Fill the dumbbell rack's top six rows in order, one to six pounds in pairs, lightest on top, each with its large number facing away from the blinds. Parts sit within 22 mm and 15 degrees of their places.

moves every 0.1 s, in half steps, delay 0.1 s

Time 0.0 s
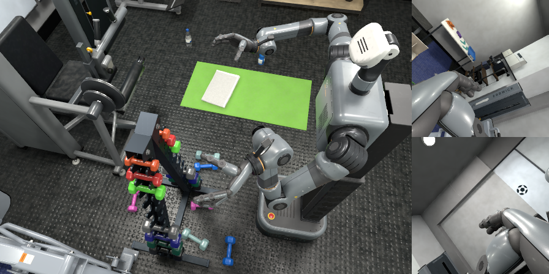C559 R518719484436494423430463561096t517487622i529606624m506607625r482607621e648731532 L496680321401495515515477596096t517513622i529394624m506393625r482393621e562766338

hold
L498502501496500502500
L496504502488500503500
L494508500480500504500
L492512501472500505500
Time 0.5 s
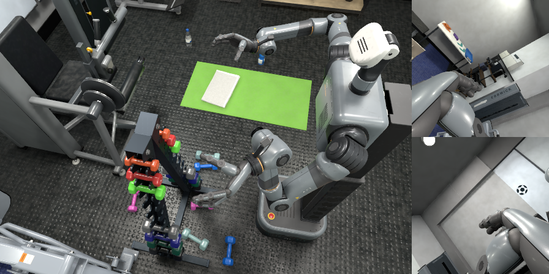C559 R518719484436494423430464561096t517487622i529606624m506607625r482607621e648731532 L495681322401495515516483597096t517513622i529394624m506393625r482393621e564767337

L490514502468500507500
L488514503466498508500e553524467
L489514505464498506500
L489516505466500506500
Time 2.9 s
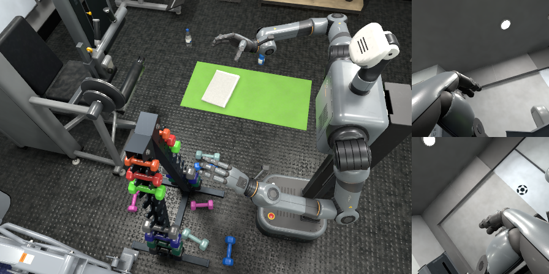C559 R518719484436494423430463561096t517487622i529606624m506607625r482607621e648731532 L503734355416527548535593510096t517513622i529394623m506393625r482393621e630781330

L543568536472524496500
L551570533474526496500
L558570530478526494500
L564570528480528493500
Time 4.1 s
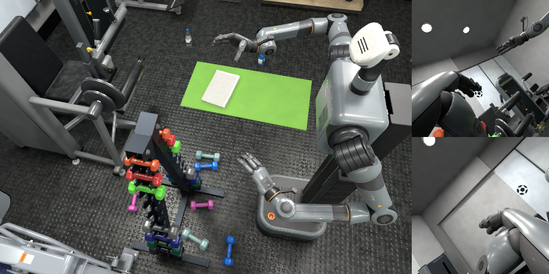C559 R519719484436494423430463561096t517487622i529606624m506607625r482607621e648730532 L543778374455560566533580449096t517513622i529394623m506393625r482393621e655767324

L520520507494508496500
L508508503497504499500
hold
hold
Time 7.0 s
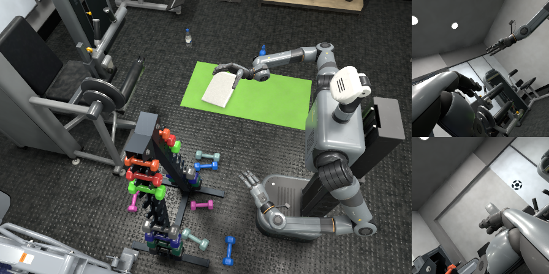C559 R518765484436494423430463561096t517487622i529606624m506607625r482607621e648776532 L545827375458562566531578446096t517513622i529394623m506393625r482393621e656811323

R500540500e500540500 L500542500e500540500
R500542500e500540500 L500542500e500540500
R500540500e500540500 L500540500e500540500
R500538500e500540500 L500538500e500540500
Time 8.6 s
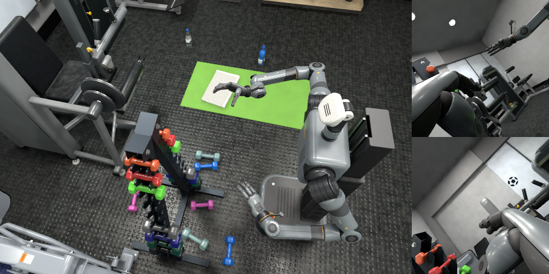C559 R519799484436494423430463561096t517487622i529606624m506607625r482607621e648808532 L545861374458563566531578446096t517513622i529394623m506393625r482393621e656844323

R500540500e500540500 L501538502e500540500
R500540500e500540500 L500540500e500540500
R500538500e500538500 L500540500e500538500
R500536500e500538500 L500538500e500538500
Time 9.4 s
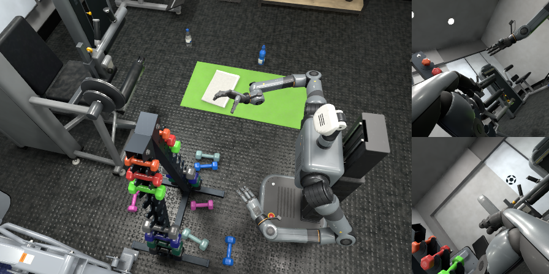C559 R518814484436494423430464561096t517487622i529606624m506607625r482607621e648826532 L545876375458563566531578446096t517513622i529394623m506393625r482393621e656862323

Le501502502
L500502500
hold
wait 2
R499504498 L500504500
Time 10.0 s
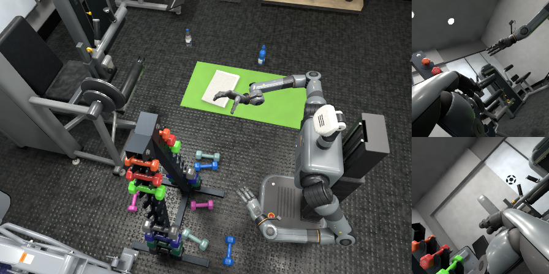C559 R518814484436494423430463561096t517487622i529606624m506607625r482607621e648826532 L545876375458563566531578446096t517513622i529394623m506393625r482393621e656862323

R499512498e500512500 L500512500e500512500
R500520500e500520500 L500520500e502522499
R501526502e503526501 L500524500e502528499
R502530499e500530500 L500530500e502532499
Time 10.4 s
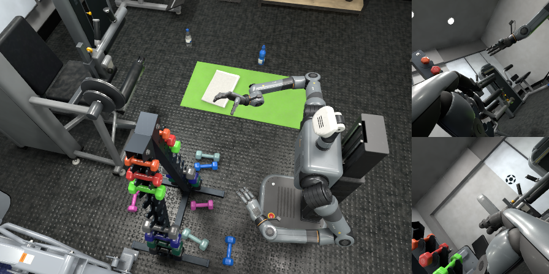C559 R518818484436494423430463561096t517487622i529606623m506607625r482607621e648830532 L545880375458563566531578446096t517513622i529394623m506393625r482393621e656866323

R502536499e500538500 L500538500e500538500
R500544500e500544500 L500544500e500542500
R498548501e500546500 L500548500e501544502
R500552500e498546501 L500552500e501544502
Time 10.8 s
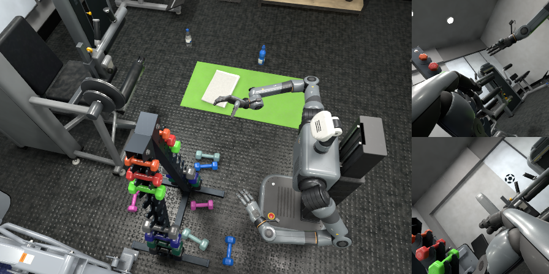C559 R519828484436494423430464561096t517487622i529606624m506607625r482607621e648839532 L545889375458563566531578446096t517513622i529394623m506393625r482393621e656874323

R500548500e500544500 L500548500e501544502
R500546500e500544500 L500546500e500542500
R500542500e500542500 L500542500e500540500
R500542500e500540500 L500542500e500540500
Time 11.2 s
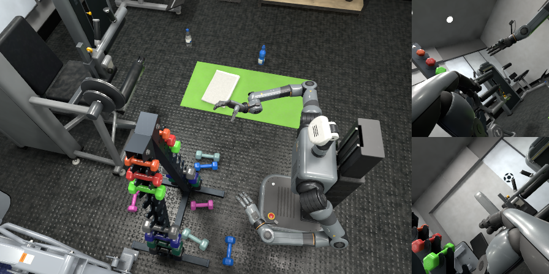C559 R519838484436494423430463561096t517487622i529606624m506607625r482607621e648848532 L545899375458562566531578446096t517513622i529394623m506393625r482393621e656884323

R500538500e500538500 L500540500e500540500
R500540500e500540500 L500540500e500540500
R500538500e500540500 L499538498e500540500
R500540500e500540500 L501538497e500540500
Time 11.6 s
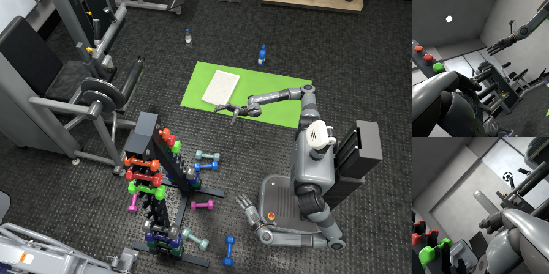C559 R519846484436494423430463561096t517487622i529606624m506607625r482607621e648857532 L545908375458562566531578446096t517513622i529394623m506393625r482393621e656892324

R500538500e500538500 L500538500e502540499
R500542500e500540500 L501542502e500540500
R500540500e500540500 L500542500e500540500
R500540500e500540500 L500540500e500540500
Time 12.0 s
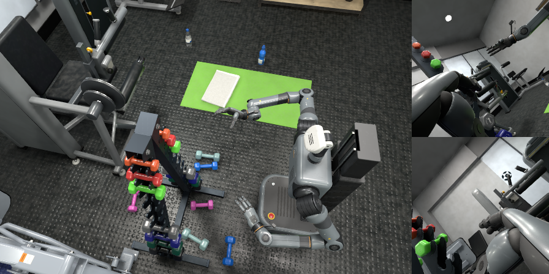C559 R518855484436494423430463561096t517487622i529606623m506607625r482607621e648866532 L545917375458563566531578446096t517513622i529394623m506393625r482393621e656901324

R500538500e500540500 L500540500e500540500
R500538500e500540500 L500538500e500540500
R500540500e500540500 L500540500e500540500
R500540500e500540500 L500540500e500540500
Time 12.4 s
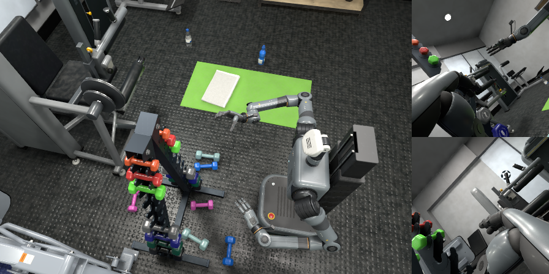C559 R518864484436494423430463561096t517487622i529606624m506607625r482607621e648874532 L545926375458563566531578446096t517513622i529394623m506393625r482393621e656910324

R500540500e500540500 L500538500e500540500
R500540500e500540500 L500538500e500540500
R500540500e500540500 L500540500e500540500
R500538500e500538500 L500540500e501538497
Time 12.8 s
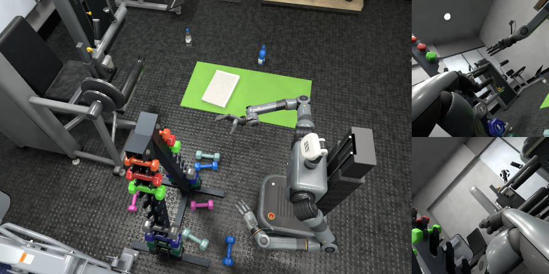C559 R518872484436494423430463561096t517487622i529606623m506607625r482607621e648883532 L545934375458563566531578446096t517513622i529394623m506393625r482393621e656918324

R500540500e500540500 L500542500e500540500
R499540498e500540500 L500540500e500540500
R500538500e500538500 L500538500e500540500
R502540499e500540500 L500540500e500540500
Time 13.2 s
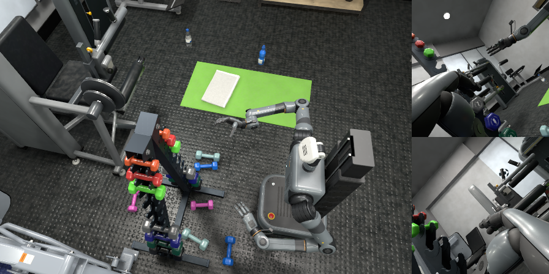C559 R518881484436494423430463561096t517487622i529606624m506607625r482607621e648891532 L545943375458562566531578446096t517513622i529394623m506393625r482393621e656927323

R500540500e500540500 L500538500e500540500
R500538500e500540500 L500538500e500538500
R500540500e500540500 L500540500e500538500
R500538500e500538500 L500540500e500538500
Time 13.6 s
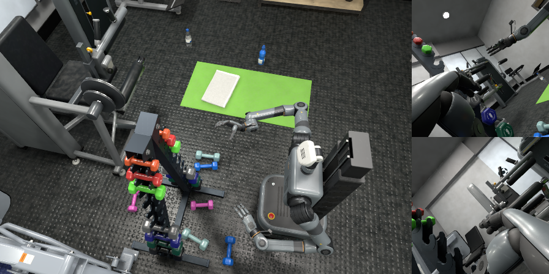C559 R519889484436494423430463561096t517487622i529606623m506607625r482607621e648900532 L545951375458563566531578446096t517513622i529394623m506393625r482393621e656935324

R500538500e500538500 L500538500e500538500
R500538500e500538500 L500538500e500538500
R500538500e500538500 L500538500e500538500
R500536500e500536500 L500536500e502538499
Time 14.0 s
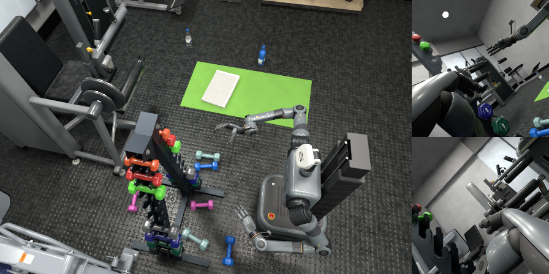C559 R519897484436494423430463561096t517487622i529606623m506607625r482607621e648906532 L545959375458563566531578446096t517513622i529394623m506393625r482393621e656942324

R500538500e500538500 L499538498e502540499
R500540500e500540500 L501540497e500540500
R500538500e500540500 L500538500e502540499
R500532500e500538500 L500532500e501540497
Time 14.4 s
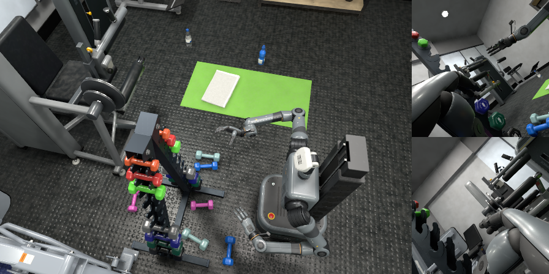C559 R518905484436494423430463561096t517487622i529606623m506607625r482607621e648915532 L545967374458563566531578446096t517513622i529394623m506393625r482393621e656950324

R500524500e500532500 L500524500e500534496
R500518500e500522500 L500518500e501522497
R501510497e500512500 L501510502e500512500
Re500504500
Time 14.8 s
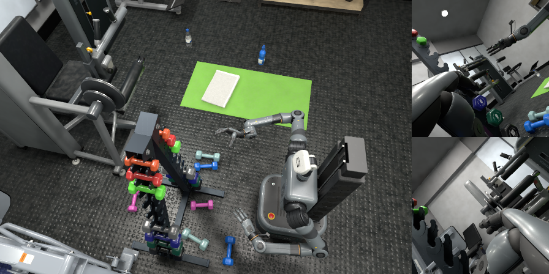C559 R519910484436494423430463561096t517487622i529606624m506607625r482607621e648922532 L545972375458563566531578446096t517513622i529394623m506393625r482393621e656958323

R500502500 L500502500
hold
hold
hold
B504500498
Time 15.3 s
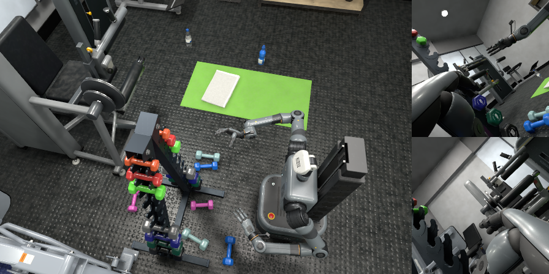C559 R519910484436494423430463561096t517487622i529606624m506607625r482607621e648922532 L545972375458563566531578446096t517513622i529394623m506393625r482393621e656958323

B514500493
B528500486
B541499479
B551499474
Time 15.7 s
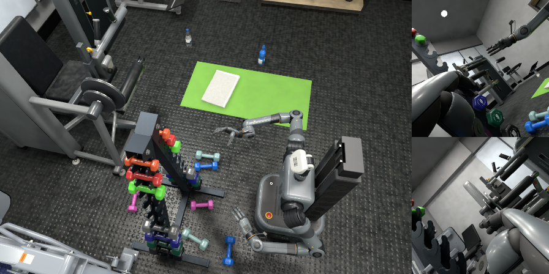C559 R514910487435494424431463562096t517487622i529606624m506607625r482607621e644922533 L539972377459562567530578445096t517513622i529394623m506393625r482393621e649958324

R501502502 B558498472
B561498472
B561498471
B556499475
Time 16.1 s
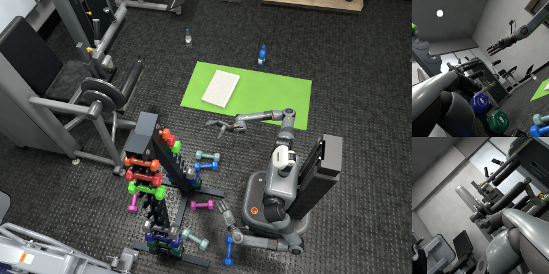C559 R496910505428494431437464569096t517487622i529606623m506607625r482607621e628922539 L510972393466563570525578443096t517513622i529394623m506393625r482393621e610958330

B549499478
B538499482
R501498497 B526500487
B512500495
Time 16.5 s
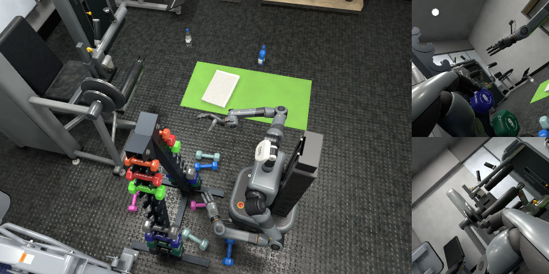C559 R484910518424494436442464573096t517487622i529606623m506607625r482607621e619922543 L491972405471563572521578441096t517513622i529394623m506393625r482393621e589958335

hold
hold
hold
hold
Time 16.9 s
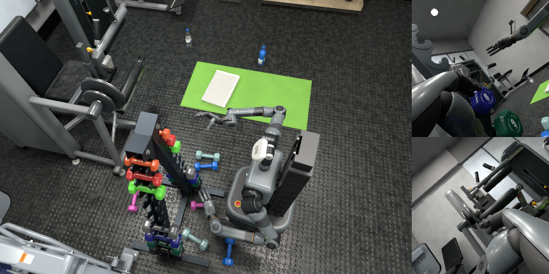C559 R482910518424494436442463573096t517487622i529606623m506607625r482607621e618922543 L489972406471563572521578441096t517513622i529394623m506393625r482393621e589958336

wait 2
Rr501485501
Rr504457493
Rr505438466
Rr503452449
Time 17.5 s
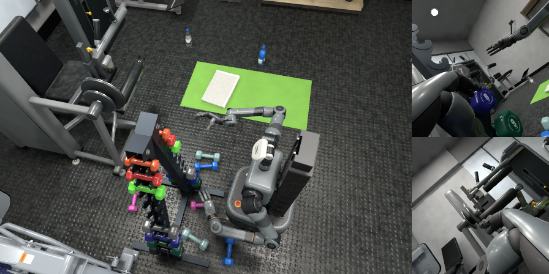C559 R482910518423494436442463573096t517487622i529606623m506607625r485575619e618922543 L489972406471563572521578441096t517513622i529394623m506393625r482393621e589958336

Rr501478458
hold
Rr500499493
Rt500501501i500499501m500498500r500500496
